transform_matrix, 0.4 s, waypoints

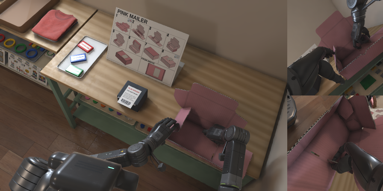R 582 -223 763, 23 -27 -93, 14 96 -24, 24, tips 10 29 124, 19 41 116, 6 95 121, -10 39 103, -28 74 109. L 477 -16 836, 55 -10 -83, -80 21 -55, 95, tips 16 8 124, 20 -104 124, 4 -101 125, -13 -102 121, -27 -100 105. Base. Camera -14 -135 1924, 48 25 -84, 47 -88 1
right matrix: -0.963 0.141 0.230 0.582 0.076 0.959 -0.272 -0.223 -0.259 -0.244 -0.935 0.763; gripper: 0.024; thumb: 0.010 0.029 0.124; index: 0.019 0.041 0.116; middle: 0.006 0.095 0.121; ring: -0.010 0.039 0.103; little: -0.028 0.074 0.109
left matrix: -0.235 -0.805 0.545 0.477 -0.971 0.215 -0.102 -0.016 -0.035 -0.554 -0.832 0.836; gripper: 0.095; thumb: 0.016 0.008 0.124; index: 0.020 -0.104 0.124; middle: 0.004 -0.101 0.125; ring: -0.013 -0.102 0.121; little: -0.027 -0.100 0.105
base: 0.000 0.000 0.000

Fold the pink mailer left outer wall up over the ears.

right matrix: -0.971 0.133 0.200 0.578 0.072 0.956 -0.285 -0.227 -0.229 -0.262 -0.937 0.748; gripper: 0.009; thumb: 0.012 0.044 0.121; index: 0.020 0.037 0.113; middle: 0.009 0.107 0.122; ring: -0.010 0.036 0.103; little: -0.027 0.073 0.109
left matrix: -0.134 -0.828 0.545 0.479 -0.991 0.108 -0.079 -0.023 0.006 -0.550 -0.835 0.834; gripper: 0.093; thumb: 0.015 0.008 0.125; index: 0.023 -0.100 0.126; ring: -0.012 -0.102 0.121; little: -0.028 -0.100 0.104
